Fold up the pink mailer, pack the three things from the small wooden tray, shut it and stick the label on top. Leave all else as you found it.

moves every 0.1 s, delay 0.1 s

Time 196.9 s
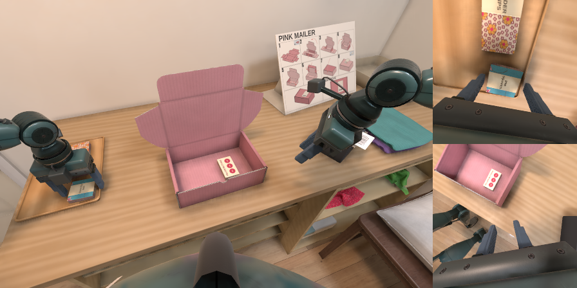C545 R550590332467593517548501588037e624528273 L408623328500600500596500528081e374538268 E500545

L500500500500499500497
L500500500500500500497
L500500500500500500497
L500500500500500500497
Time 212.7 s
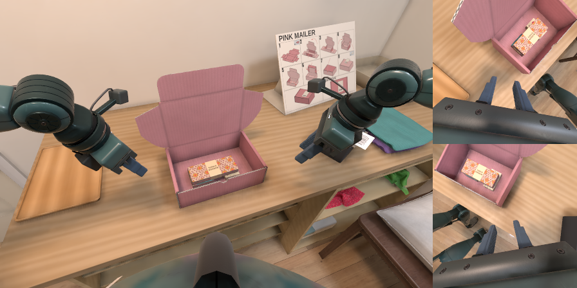C545 R550590332467593518548501588037e624528274 L453590321524592529578500437036e375530269 E500545

hold
hold
L499500500
hold
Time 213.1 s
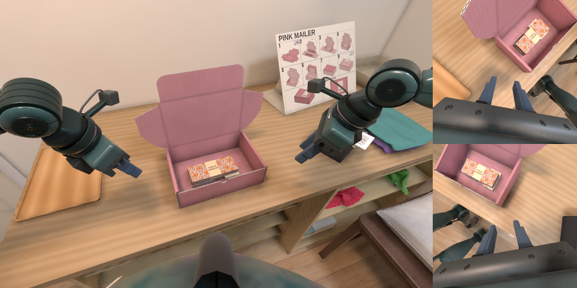C545 R550590332467593517548501588037e624528273 L453590321524593529578500437036e375530269 E500545

R500498500 L500498500500499500500
R500492500e500492500 L500492500e500492500
R500484500e500484500 L500484500e500483501
R500478500e500478500 L500478500e500478500
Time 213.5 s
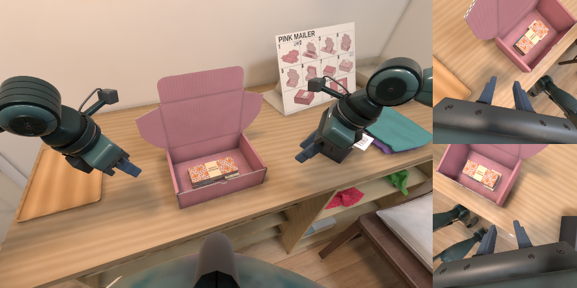C545 R550589332467593518548501588037e624528273 L453590321524593529578500438036e375530269 E500545

R500474500e500477499 L500474500e500478500
R500475500e500478499 L500475500e500478500
R500478500e500479500 L500478500e500479500
R500479500e500479500 L500479500e500479500
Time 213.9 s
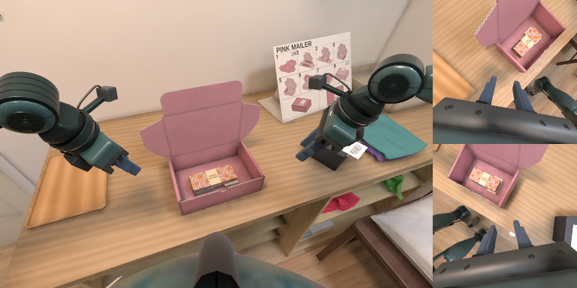C545 R550588332467593517548501588037e624527273 L453588321524593529578500438036e375530269 E500545

R500480500e500480500 L500480500e500479500
R500481500e500480500 L500482500e500480500
R500485500e500482501 L500485500e500482501
Re500488501 L500492500e500488501
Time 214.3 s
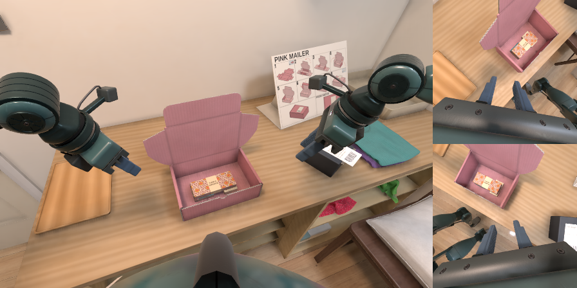C545 R550589332467593517548501588037e624528273 L453589321524593529578500438036e375530269 E500545

R500499500
hold
hold
hold
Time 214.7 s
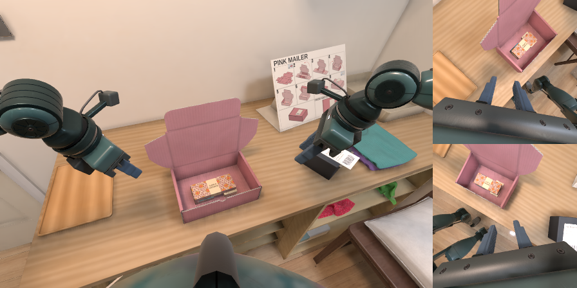C545 R550590332467593517548501588037e624528273 L453590321524593529578500438036e375530269 E500545

hold
B500497503
B501492509
B502486517
B502481525
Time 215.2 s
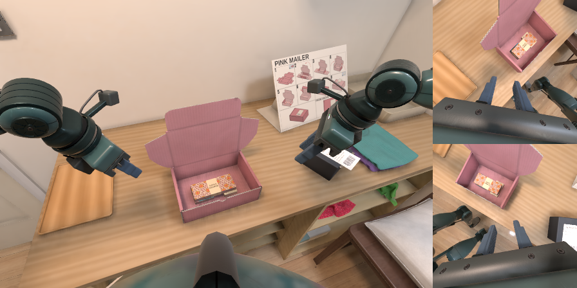C545 R550590332467593518548501588037e625528274 L453590321524593529578500438036e375530269 E500545

B503475531
B504471536
B504468540
B504466543
